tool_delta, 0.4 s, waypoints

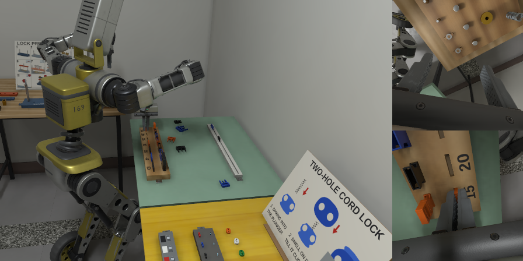R -193 752 1478, 0 100 0, -98 0 -22, 3. L -465 566 1810, 0 100 0, 53 0 85, 70. Base. Camera 790, 3 45 89, 100 -7 0

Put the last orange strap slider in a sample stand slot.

R500500492500500500511 L500500500 B500500500
